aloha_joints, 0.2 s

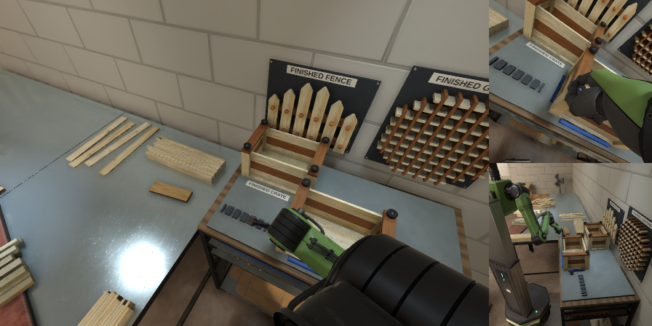R joints -23 30 136 -102 79, 300 -301 1046, -3 15 -99, 44 -89 -15, 0, tips 33 78 94, 30 104 123, 6 40 64, -10 38 58. Torso joints 931. Base. Head -35 47. Camera 116 -44 1686, 56 -39 -73, -58 -82 0
[-0.394, 0.515, 2.376, -1.781, 1.377, 0.00, 0.033, 0.078, 0.094, 0.030, 0.104, 0.123, 0.006, 0.040, 0.064, -0.010, 0.038, 0.058, 0.931, 0.000, 0.000, 0.000, -0.613, 0.819]

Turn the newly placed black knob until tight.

[-0.337, 0.523, 2.332, -1.855, 1.447, 0.00, 0.032, 0.079, 0.095, 0.030, 0.112, 0.120, 0.006, 0.040, 0.064, -0.009, 0.038, 0.059, 0.931, 0.000, 0.000, 0.000, -0.613, 0.819]
